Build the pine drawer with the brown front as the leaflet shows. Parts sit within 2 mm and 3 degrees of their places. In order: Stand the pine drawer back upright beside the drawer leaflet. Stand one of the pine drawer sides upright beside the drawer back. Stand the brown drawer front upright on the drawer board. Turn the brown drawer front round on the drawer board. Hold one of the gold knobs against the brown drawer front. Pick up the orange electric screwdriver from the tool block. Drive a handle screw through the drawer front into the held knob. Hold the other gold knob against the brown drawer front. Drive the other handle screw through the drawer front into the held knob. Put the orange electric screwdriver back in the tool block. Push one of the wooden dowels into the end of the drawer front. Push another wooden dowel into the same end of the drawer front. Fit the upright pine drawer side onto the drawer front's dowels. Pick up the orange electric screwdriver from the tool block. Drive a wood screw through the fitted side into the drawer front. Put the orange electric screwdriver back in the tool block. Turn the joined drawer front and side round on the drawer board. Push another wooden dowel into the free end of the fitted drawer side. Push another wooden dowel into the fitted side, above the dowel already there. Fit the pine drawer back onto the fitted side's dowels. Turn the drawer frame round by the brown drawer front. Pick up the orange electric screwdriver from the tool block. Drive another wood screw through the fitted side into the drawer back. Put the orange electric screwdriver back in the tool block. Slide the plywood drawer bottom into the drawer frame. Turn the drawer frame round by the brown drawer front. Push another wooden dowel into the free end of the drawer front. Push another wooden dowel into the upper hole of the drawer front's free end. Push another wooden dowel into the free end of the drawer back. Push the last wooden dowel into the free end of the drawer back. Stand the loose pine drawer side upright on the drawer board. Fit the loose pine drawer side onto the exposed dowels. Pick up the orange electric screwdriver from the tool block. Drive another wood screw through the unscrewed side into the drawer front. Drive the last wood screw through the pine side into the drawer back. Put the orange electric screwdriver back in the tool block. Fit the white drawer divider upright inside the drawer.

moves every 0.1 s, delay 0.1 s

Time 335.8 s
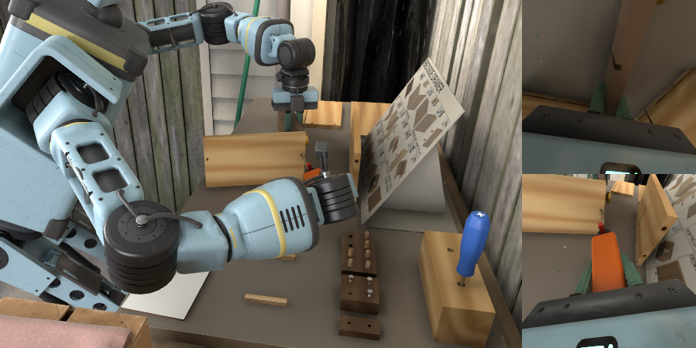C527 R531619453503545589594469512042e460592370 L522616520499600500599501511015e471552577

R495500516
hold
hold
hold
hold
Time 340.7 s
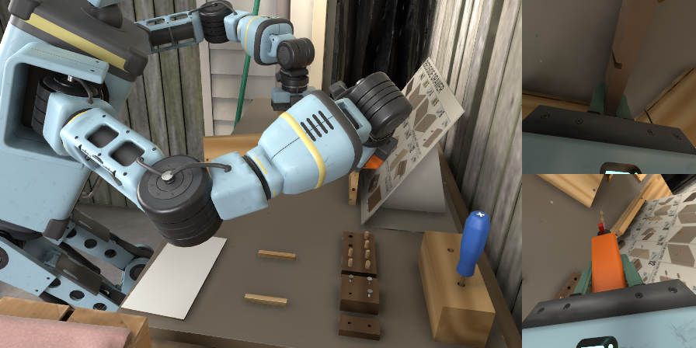C527 R549592438512573567564443551042e474577378 L522616520500600499599500511015e471551577

R523494481483492485500
R522490479483493485500
R520483477482493486500
R519476475481494487500
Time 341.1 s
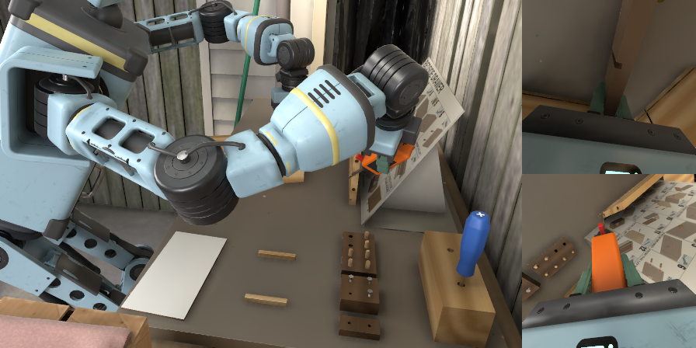C527 R559590430522584549544446572042e479572383 L522616520500600499599500511015e471551577

R517469474480495488500
R515464472479496489500
R511457471479497490500
R507452470480498491500
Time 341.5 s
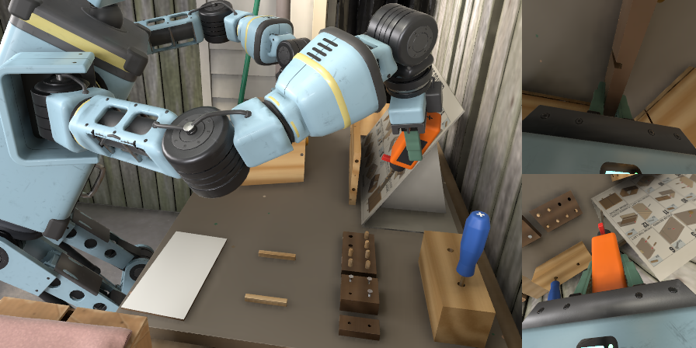C527 R567578419534591525529464589042e482563386 L522616520500600499599500511015e471551577

R504449469480499492500
R505453470481500493500
R513477472484500494500
R523504475487500496500
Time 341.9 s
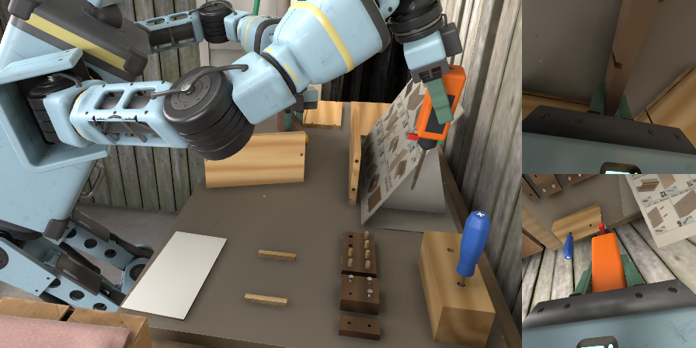C527 R569558405544590500524489596042e483550390 L522616520500600499599500511015e471551577

R527528481492500498500
R525540490
R517542496
R509534499
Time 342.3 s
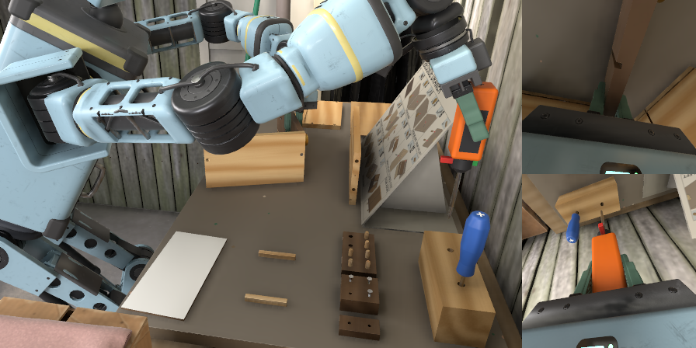C527 R579566397547587488523500597042e486552393 L522616520500600499599500511015e471551577

R503519500
hold
R499500501
hold
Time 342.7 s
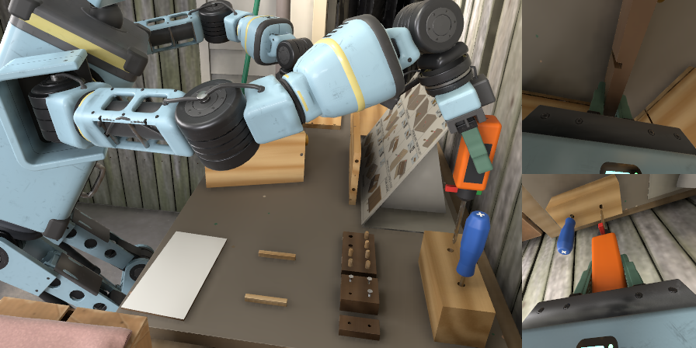C527 R582576397547587489523500597042e486557392 L522616520500600499599500511015e471551577

hold
R500501499
R500504499
R500505499
R500505499
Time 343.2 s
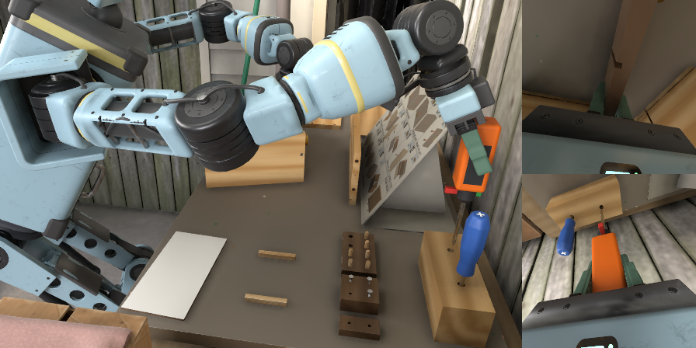C527 R582577397547587489524500597042e486557392 L522616520500600499599500511015e471551577

R500505499
R500506499
R499506500
R499507500
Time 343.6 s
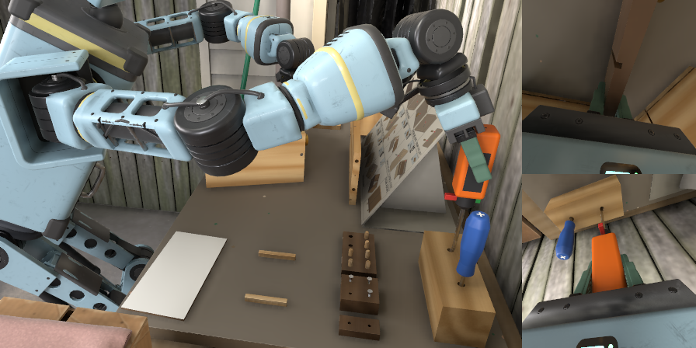C527 R582580396547587489524500597042e485559391 L522616520500600499599500511015e471551577

R500514500
R500524500
R500532500
R502543498
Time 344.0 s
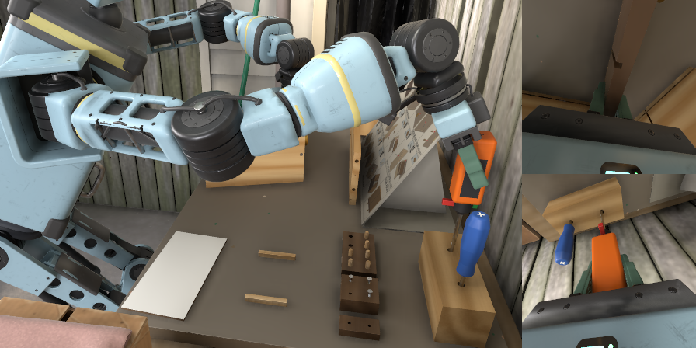C527 R581582397548587489523500597042e485561390 L521616520500600499599500511015e471551577

R504549497
R504523498 L504499499
R499502500
hold
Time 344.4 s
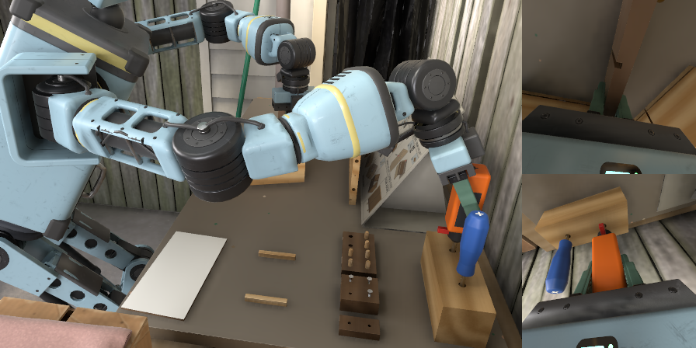C527 R582595396547588489524499597042e484566388 L522616520500600499599500511015e471551577

hold
hold
hold
hold
R500501499500500500526
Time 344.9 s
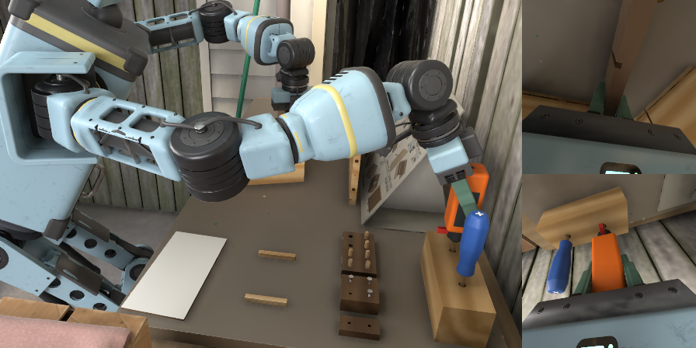C527 R582595396547587489524500597042e483567387 L522616520500600499599500511015e471551577

hold
hold
hold
R497494501
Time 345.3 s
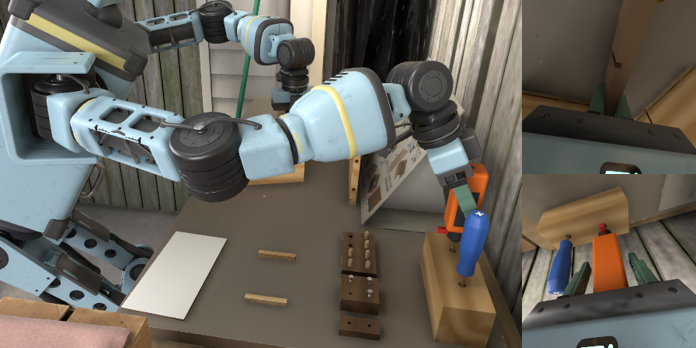C527 R582596396547587489524500597068e483567387 L522616520500600499599500511015e471551577

R491484503
R487476503
R486474503
R486474503
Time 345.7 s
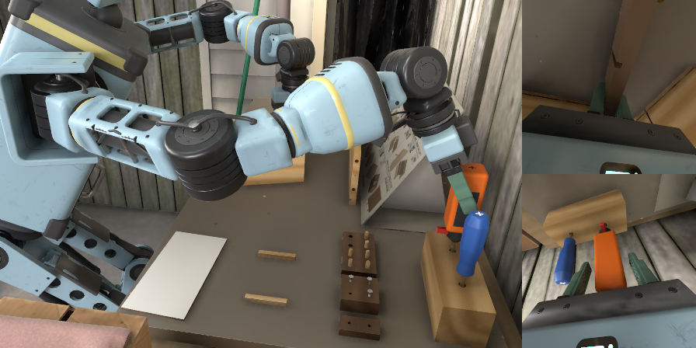C527 R579590397548587489524500597068e482565385 L522616520500600499599500511015e471551577

R486474503
R490480503
R495491501
hold
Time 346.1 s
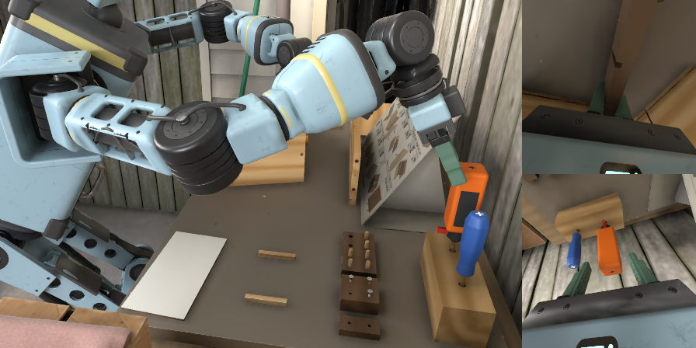C527 R573579398548587489523500597068e480561383 L522616520500600499599500511015e471551577

hold
R500500500
R499488498
R498466495
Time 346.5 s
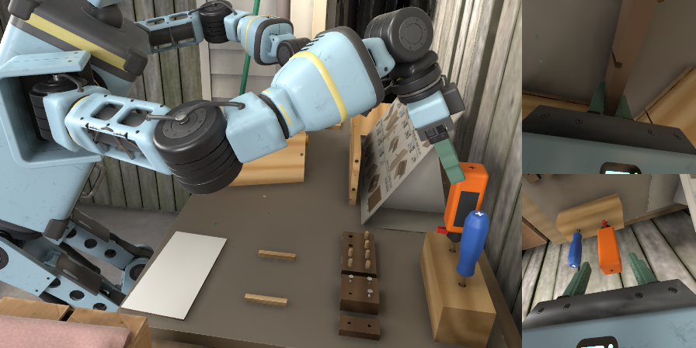C527 R573579398547587489523500597068e480561383 L522616520500600499599500511015e471551577

R495453487500501500500
R490454478
R485462467
R482469459
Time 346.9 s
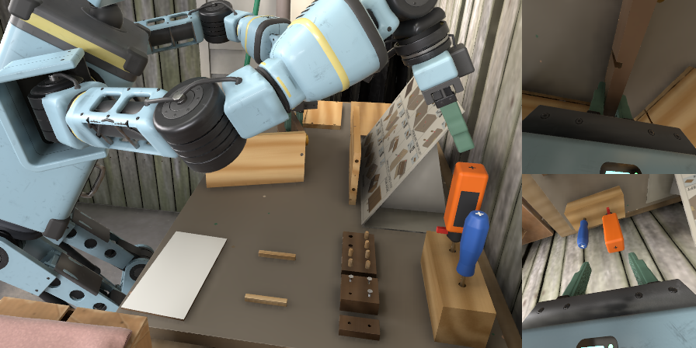C527 R571563393547587489524500597068e480553385 L522616520500600499599500511015e471551577

R481475455
R480478454499500500500
R485484465
R492493483
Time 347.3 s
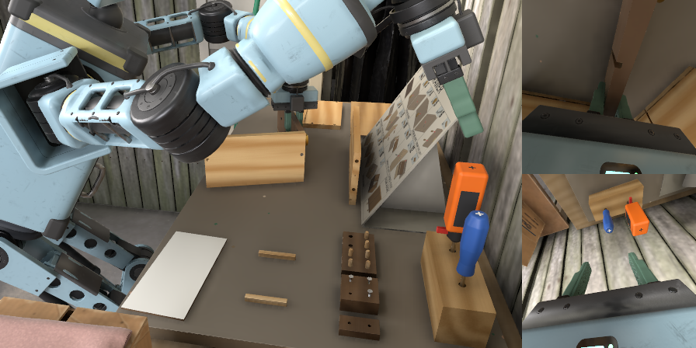C527 R563551375547587489524500597068e475548380 L522616520500600499599500511015e471551577

hold
hold
R501500500
hold
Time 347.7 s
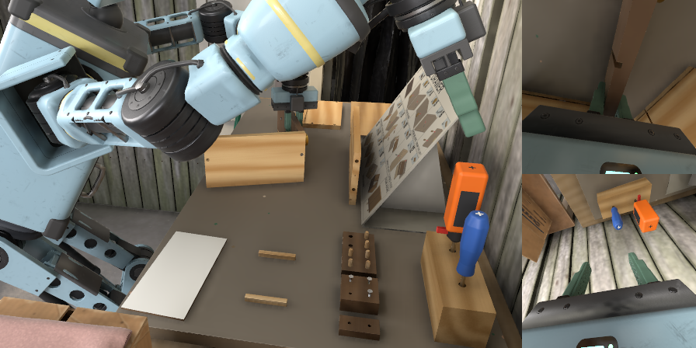C527 R561549371547587488524500597068e474547379 L522616520500600499599500511015e471551577

R501499502501499499500
R503499504502499499500
R504500505503499498500
R506499508504498497500e496499498
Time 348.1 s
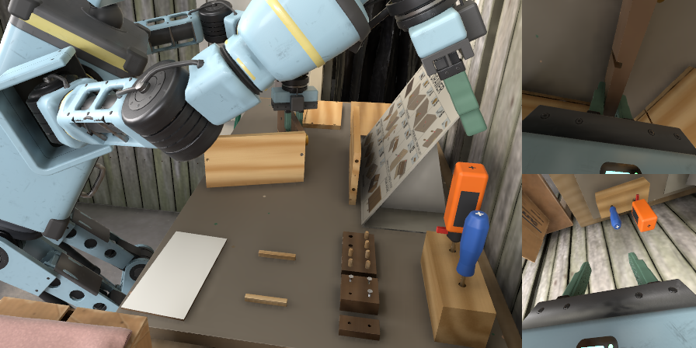C527 R561549371548587490523499597068e474547379 L522616520500600499599500511015e471551577

R506498509505498496500e496498497
R507497511506498495500e496500497
R508497513507497494500e498502497
R509496515508497494500e498502498
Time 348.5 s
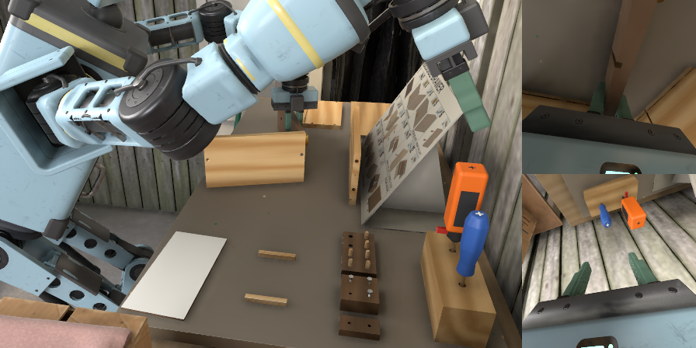C527 R564548375553585497520490597068e473547379 L522616520500600499599500511015e471551577

R510496517509497493500e498501497
R510494519511496492500e497501496
R510492521513496492500e496501496
R509490522514496492500e496501496
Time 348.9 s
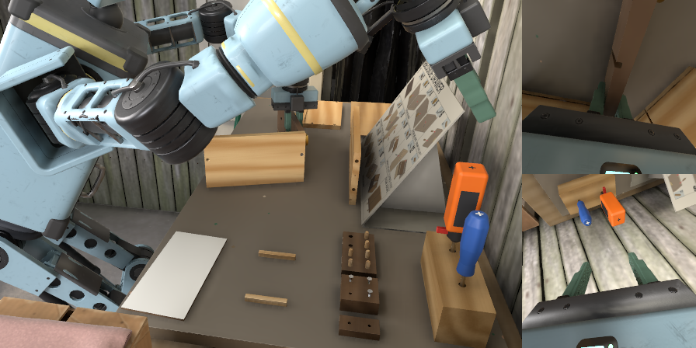C527 R568546383562578511514475596068e472548377 L522616520500600499599500511015e471551577

R509488524515497492500e498501497
R508486524517497492500e495502496
R507484525519497492500e494501495
R506481524521498492500e495502495
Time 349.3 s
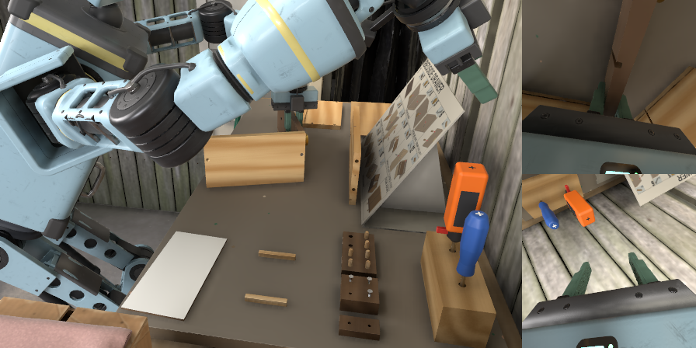C527 R572541393569566530505454588068e471548376 L522616520500600499599500511015e471551577

R505479523523498492500e496503495
R504477521524498493500e494503495
R503474518526499494500e494503495
R502472516528500495500e495503495
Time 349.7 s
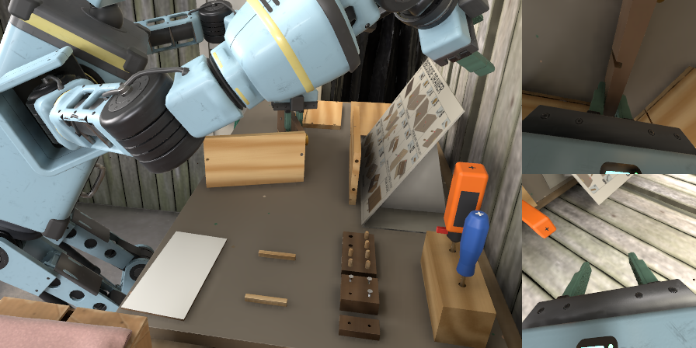C527 R575532402575543550496427568068e469549374 L522616520500600499599500511015e471551577

R501472511529500495500e494504494
R501471506530501496500e494503494
R501470501532502498500e493503494
R502470495534503499500e493503494
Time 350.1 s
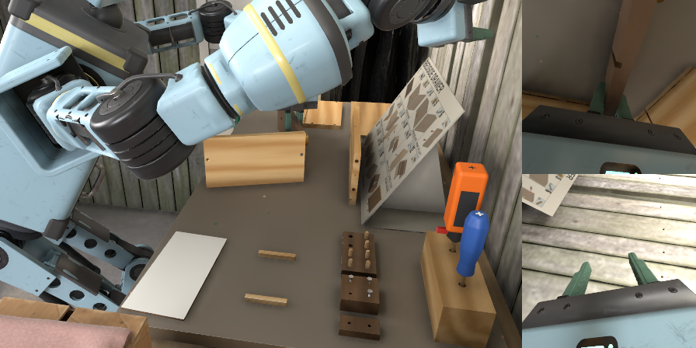C527 R576520408577513562491406532068e466550372 L522616520500600500599500511015e471551577

R502472488535503500500e493503494
R502474482536503502500e495505495
R502475477538504504500e495505495
R501475475539503504500e494503495
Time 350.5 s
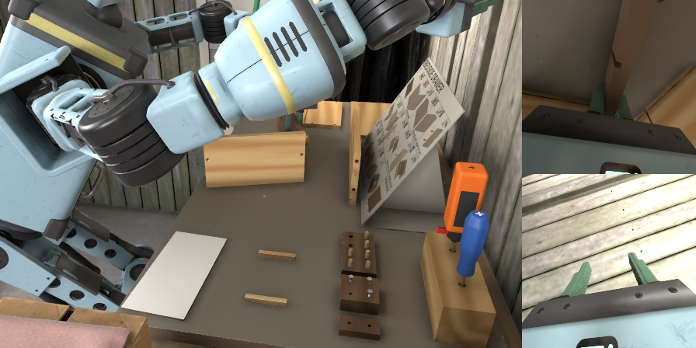C527 R577508403581482556492402481068e464551369 L522616520500600500599500511015e471551577

R499475473540502505500e493500495
R497476472542501506500e493499495
R495477473543499507500e494500496
R494480474544497508500
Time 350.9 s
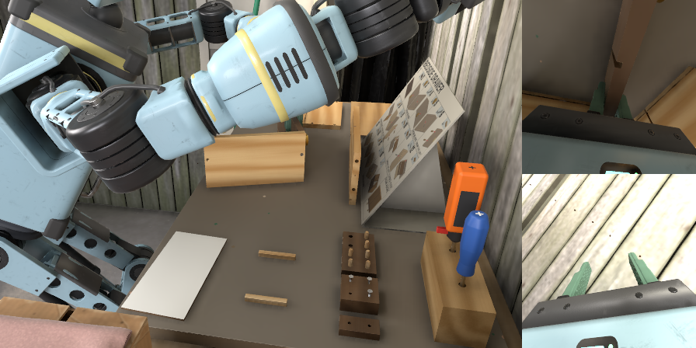C527 R576497391585460535497430429068e461551367 L522616520500600500599500511015e471551577

R494485474544496508500
R496493476545496510500e496500497
R498501479546495512500
R500509483547493514500
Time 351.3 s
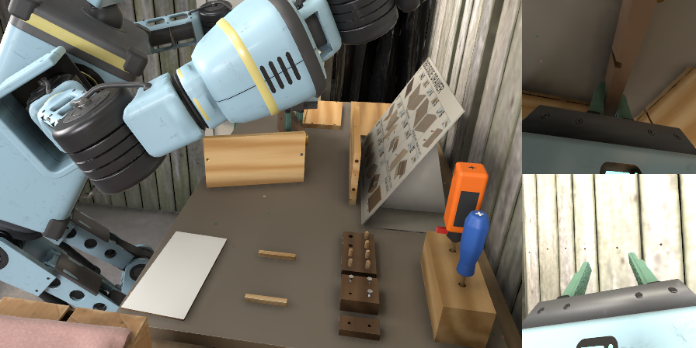C527 R574491380589455511506488401068e458551366 L522616520500600500599500511015e471551577

R500515487548493515500
R500521493548493517500
R500527499548493519500
R498533505548494521500
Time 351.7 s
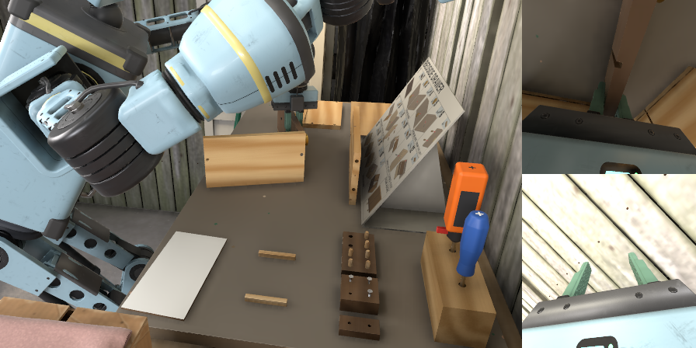C527 R574497375597475494510558419068e457551365 L522616520500600500599500511015e471551577

R497537509548496523500e499495501
R496536508546499522500
R496532503542504520500
R498530498538508518500
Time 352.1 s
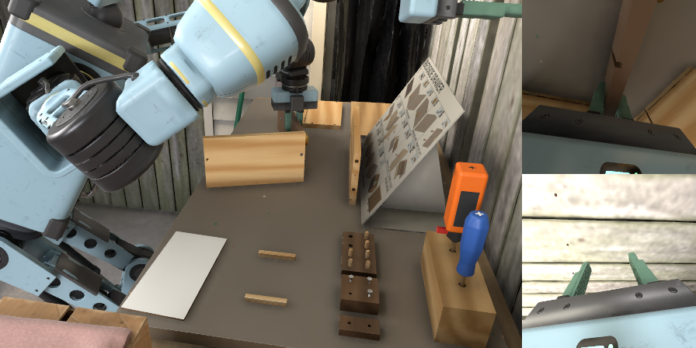C527 R573512378599511495488597478068e457550365 L522616520500600500599500511015e471551577

R499526494534512516500
R499524491531514514500
R499522491529515513500
R498521490526516512500
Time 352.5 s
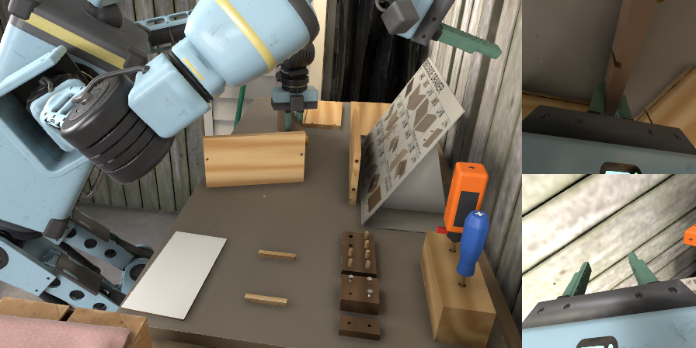C527 R572523376593537492467589532068e461548368 L522616520500600500599500511015e471551577

R497520491524517511500
R496519492523518510500
R495518494522518510500
R494517495521517509500
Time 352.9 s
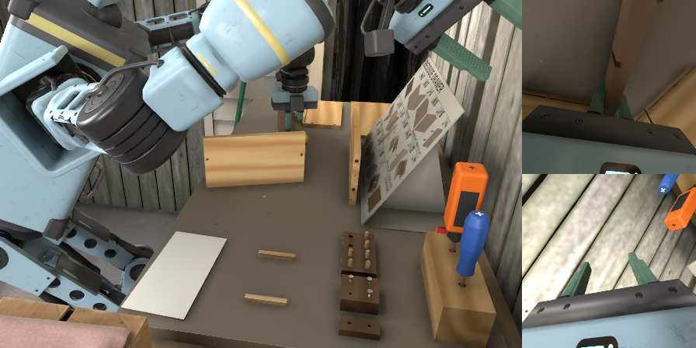C527 R571532372582555488468564570068e464547371 L522616520500600500599500511015e471551577

R494516496519517509500
R493515496517517509500
R493514498516516508500
R493513498514515507500
